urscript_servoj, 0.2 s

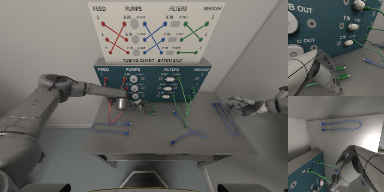R joints -11 63 23 95 -84 74 -65, 508 -499 252, 64 74 -20, -1 -26 -97, 16, tips 16 28 122, 18 74 124, 7 47 80, -11 43 71. L joints 73 39 -100 86 -141 5 -78, 592 -27 46, -21 -63 -75, -95 32 0, 17, tips 16 -28 122, 17 -74 124, 7 -47 80, -11 -43 71. Torso joints 785. Base. Head 0 46. Camera 135 -2 685, 69 0 -72, 0 -100 0
servoj([-0.1988, 1.0939, 0.4033, 1.6556, -1.4627, 1.2978, -1.1352]) # right
rq_move(215) # right
set_thumb([0.016, 0.028, 0.122]) # right
set_index([0.018, 0.074, 0.124]) # right
set_middle([0.007, 0.047, 0.080]) # right
set_ring([-0.011, 0.043, 0.071]) # right
servoj([1.2682, 0.6868, -1.7524, 1.4959, -2.4661, 0.0841, -1.3689]) # left
rq_move(214) # left
set_thumb([0.016, -0.028, 0.122]) # left
set_index([0.017, -0.074, 0.124]) # left
set_middle([0.007, -0.047, 0.080]) # left
set_ring([-0.011, -0.043, 0.071]) # left
set_torso([0.785])
set_base([0.000, 0.000, 0.0000])
set_head([0.0007, 0.8017])

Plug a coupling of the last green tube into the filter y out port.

servoj([-0.1982, 1.0936, 0.4028, 1.6535, -1.4624, 1.2981, -1.1367]) # right
rq_move(214) # right
set_thumb([0.015, 0.027, 0.122]) # right
set_middle([0.007, 0.047, 0.081]) # right
set_ring([-0.011, 0.043, 0.070]) # right
servoj([1.3086, 0.6417, -1.8095, 1.4646, -2.4577, 0.0346, -1.3566]) # left
set_thumb([0.015, -0.027, 0.123]) # left
set_base([0.000, 0.000, 0.0004])
